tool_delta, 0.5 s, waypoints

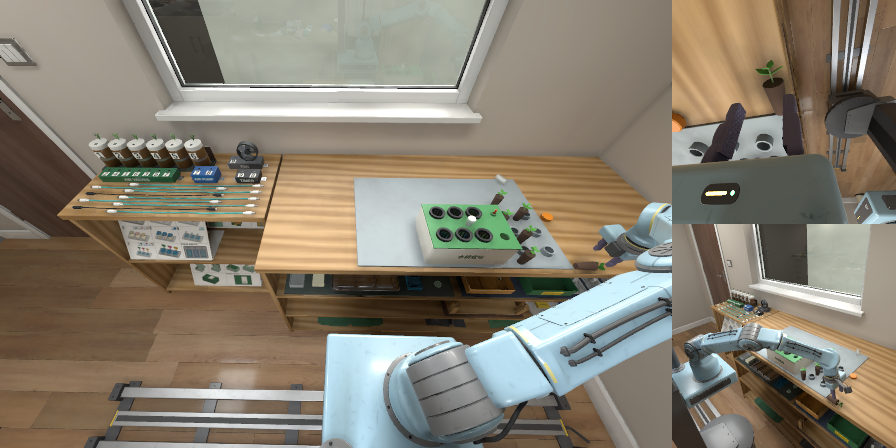R 824 629 364, 19 98 0, -2 1 -100, 46. Base. Camera 698, 0 78 63, 100 0 0

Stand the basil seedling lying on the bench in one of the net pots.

R496499551499501502500 B500500500
